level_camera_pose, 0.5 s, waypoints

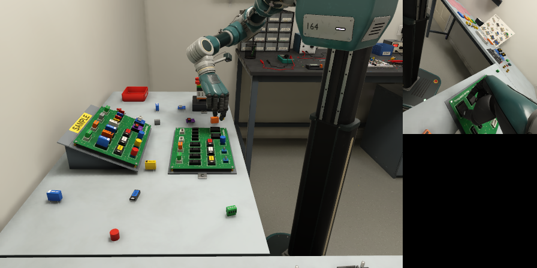R 60 383 942, 0 100 -1, 48 -1 -88, 12, tips 15 27 125, 15 66 125, 7 43 74, -10 40 66, -21 39 60. Base. Camera 456, 0 44 90, 100 -1 0
R515596486500600499548499412012t500500500i500500500m500500500r500500500l500500500 B500500500

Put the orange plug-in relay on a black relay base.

R513601507500600500526500403012r500500498l500501500
